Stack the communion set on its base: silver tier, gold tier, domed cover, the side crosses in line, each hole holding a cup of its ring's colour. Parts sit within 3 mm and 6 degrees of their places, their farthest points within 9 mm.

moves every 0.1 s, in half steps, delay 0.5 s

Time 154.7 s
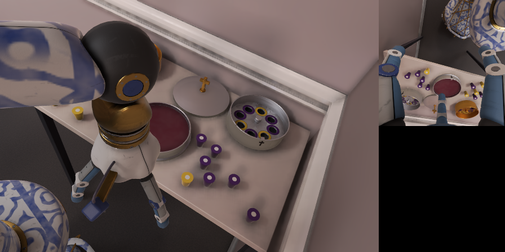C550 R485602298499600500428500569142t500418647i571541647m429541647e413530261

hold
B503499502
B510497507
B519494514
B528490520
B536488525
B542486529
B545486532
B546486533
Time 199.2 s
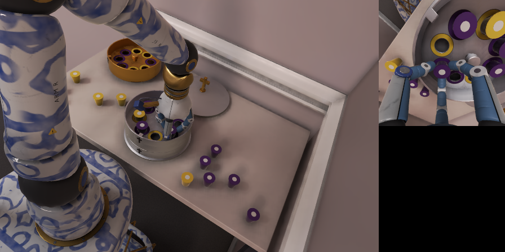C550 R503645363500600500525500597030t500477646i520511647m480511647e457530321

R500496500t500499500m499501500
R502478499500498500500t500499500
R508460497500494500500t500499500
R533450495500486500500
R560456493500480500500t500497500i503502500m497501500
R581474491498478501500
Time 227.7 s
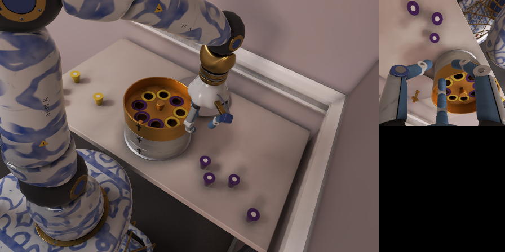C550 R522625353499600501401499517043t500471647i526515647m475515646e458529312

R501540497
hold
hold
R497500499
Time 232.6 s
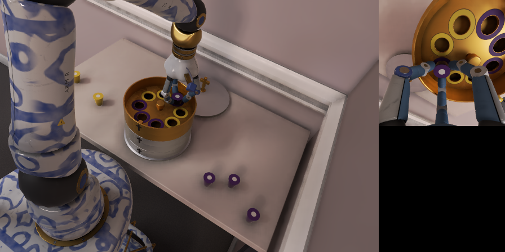C550 R506632385500600500403500525031t500476647i521512646m480511647e459533330

R500478500500504500500
R494462502500508500500
R467460508500514500500
R435466518500522500500t500497500i502501500m498501500
R412476523500528500500
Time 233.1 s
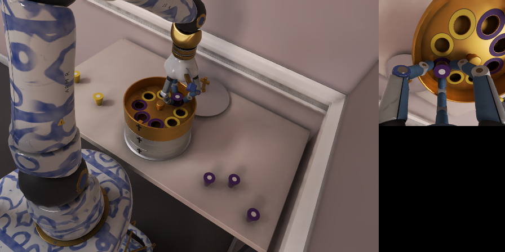C550 R506632384500600500403500525037t500473647i523513646m477513647e459533330

R400486527500532500500
R396492529501532502500
R396496529501532502500
R395500527501532502500
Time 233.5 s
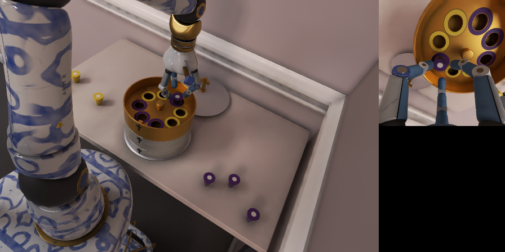C550 R503626385500600500405500531038t500473647i524514647m476514647e457531326

R398504528499532503500
R401516528499532503500
R404530526501532502500
R414550522501532502500
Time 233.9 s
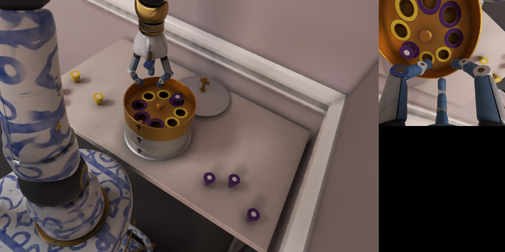C550 R483622391501600500414501551043t500470647i525515647m475515647e453530321

R427568518501532502500
R447586514501532502500
R465594509501530502500
R484580506501524502500e477518544
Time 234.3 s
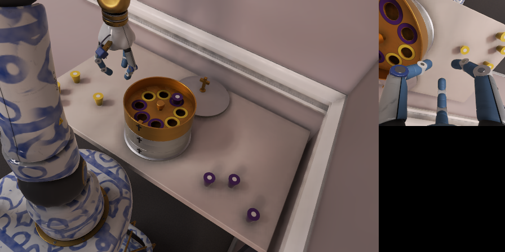C550 R461623397501600499429501570043t500470647i525515647m475515647e450530323

R497556502501516502500e482514531
R500530500501508502500
R502510499
hold
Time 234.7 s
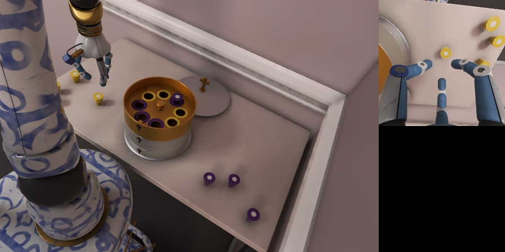C550 R445637401501600499447501585043t500470647i525515647m475515647e445533332

hold
R500512500
R502524499
R502524499
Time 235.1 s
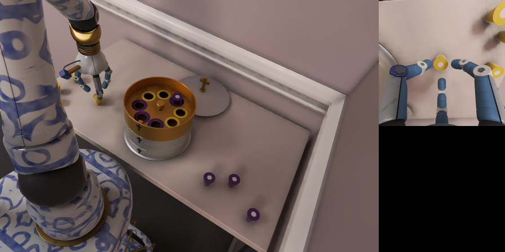C550 R443650402500600499459501591043t500470647i525515647m475515647e442536339

R502518499t500503500i498499500m503498499
R500512500t500508500i496498500m505497499
R500506500t500505500i496498500m505497500
Rt500505500i496498500m504498500
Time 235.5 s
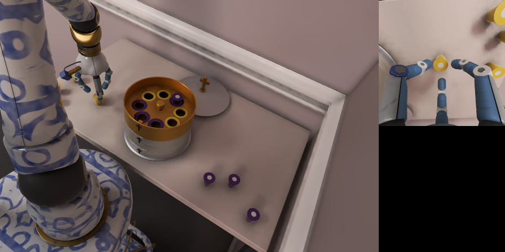C550 R443651401500600500459500591043t500470647i525515647m475515647e442536340

Rt500504500i496498500m504498500
Ri496497500m504498500
R500494500500502500500t500502499i497498499m503498499
R500474500500504500500t500505497i493496496m507496496
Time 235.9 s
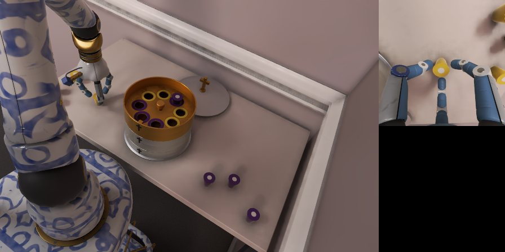C550 R443656401500600500459500591038t500474647i524514647m477514646e441537342

R502450499500508500500
R508424494500514500500m506496497
R515404490500518500500i494497498
R525398483500520500500m506497498
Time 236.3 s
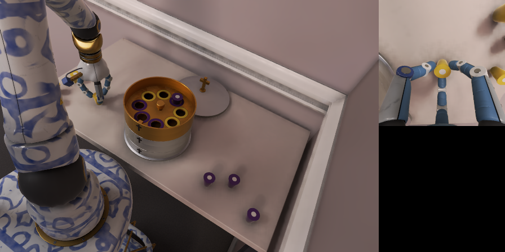C550 R443656401500600500459500591030t500478647i521512647m480512647e441537342

R536404478500522500500
R552414470500522500500
R565428461497520499500
R579446452497522499500
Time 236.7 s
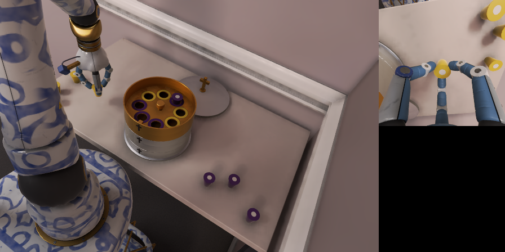C550 R445643401500600500466500594028t500478646i520512646m481511646e443535336

R585462447497522499500
R589476442499522498500
R590486444499520498500
R592490443499520498500
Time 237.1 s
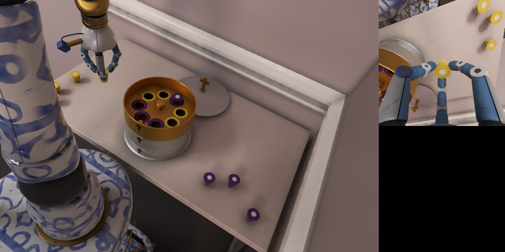C550 R453624395500600501481499598029t500479646i520512646m481511646e448530321

R593494442499522498500
R593500442497522499500
R590510444497520499500
R582526450499520498500
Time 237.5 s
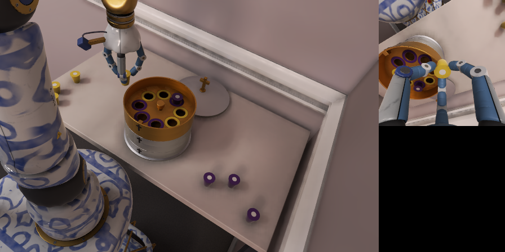C550 R471616384500600501497499600029t500479646i520512646m481511646e453529309

R572540456499520498500
R546546471499514498500
R521544488499510498500
R507528496t500504499i494495498
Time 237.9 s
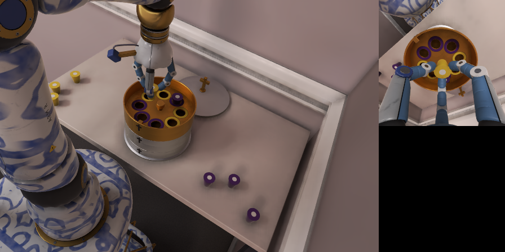C550 R491616372499600500512500599029t500479646i520512646m481511646e455529303

hold
hold
hold
hold
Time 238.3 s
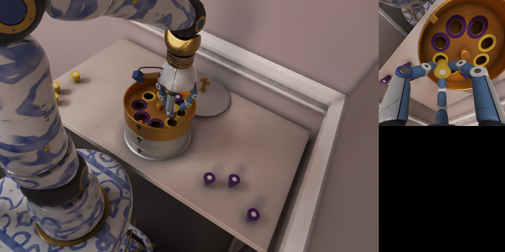C550 R503624364499600500524500597029t500479646i520512646m481511646e456529306

hold
R498500501
hold
hold
R501500502i493497497
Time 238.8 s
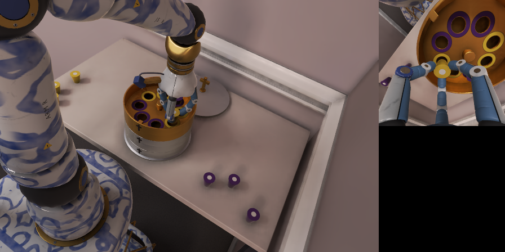C550 R504626363500600500526500597029t500478646i520511647m481511646e456529308

hold
R500502500
R501510497
R502518496
R501520497
R500518500t500504499i495497498m504498498
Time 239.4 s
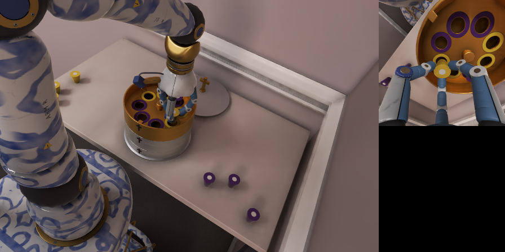C550 R504626364500600500526500597029t500478646i520511647m481511646e456529308

R500514500t500501499i498499499m501499499
R500508500t500499500i501500500m499500500
R502504499t500499500i501501500m499501500
R500502500t500498500i502501500m499501500
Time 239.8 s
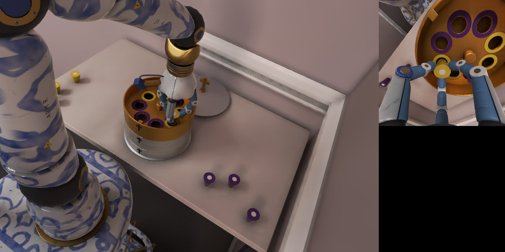C550 R504629363500600500526500597028t500478646i520511646m481511646e456529309

Rt500497500i502501500m498502500
R500500500i502501500
Rt500498500m498501500
hold
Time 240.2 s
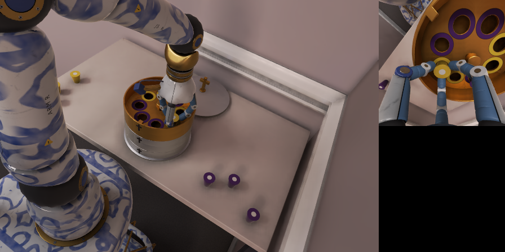C550 R504632363500600500526500597030t500477646i520512646m480511646e456529311

R500496500
R500478500
R502458496
R517454482
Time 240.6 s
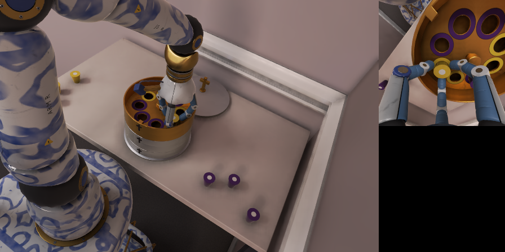C550 R504632363500600500526500597036t500474647i523513647m478513646e456529311

R535464467t500497500i502502500m497502500
R556480448500496500500
R570496436500494500500i502501500
R574508431500494500500
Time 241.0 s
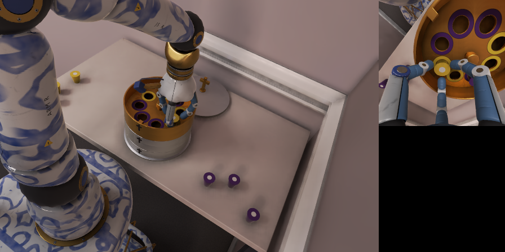C550 R504629363500600500526500597037t500473647i523513647m477513646e456529310

R574514431499492498500
R575516428499492498500
R575516428497492499500e521508563
R575516428496494498500e530514574
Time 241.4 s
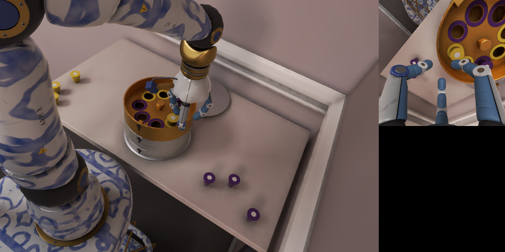C550 R513623355500600500524500597042t500471647i525515647m475514646e456529305

R574518431498494497500e542518570
R575522428499492498500e559524562
R572528432499492498500e568528548
R569538434499494498500e575532536
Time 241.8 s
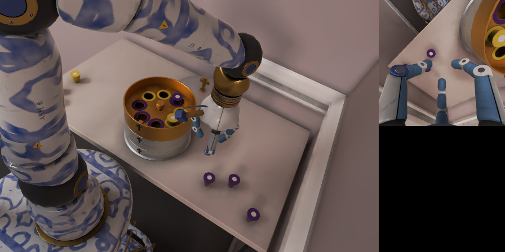C550 R529625340499600501519499598043t500470647i526515647m474515646e459529311

R564548438499494498500e580536526
R556564448e577540518
R544574461e571540512
R526568478e552532509
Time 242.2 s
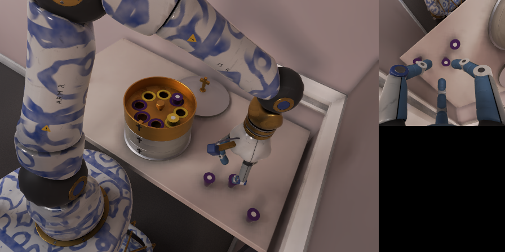C550 R544630325499600500513500599043t500470647i526515647m474515646e469533326

R510554491
R501530497
hold
hold
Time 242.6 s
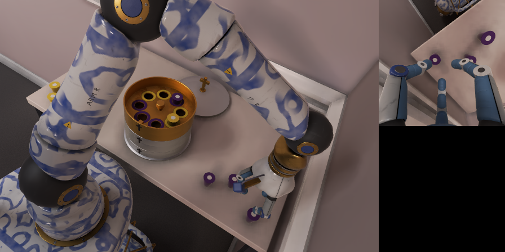C550 R557641312499600500510500600043t500470647i526515647m474515646e486541332

hold
R501512502
R504522502
R503522501
